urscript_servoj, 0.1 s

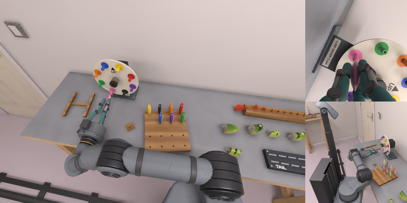R joints -42 -73 79 60 -125 111 122, 249 642 84, 92 39 0, -37 87 32, 16. Torso joints 722. Base. Camera -2 207 668, 51 34 -79, 55 -84 0
servoj([-0.7398, -1.2676, 1.3858, 1.0559, -2.1759, 1.9414, 2.1363])
rq_move(223)
set_torso([0.722])
set_base([0.000, 0.000, 0.0000])

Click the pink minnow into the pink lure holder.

servoj([-0.7166, -1.2492, 1.3876, 1.0481, -2.1751, 1.9015, 2.1489])
rq_move(255)
set_base([0.000, 0.000, -0.0005])
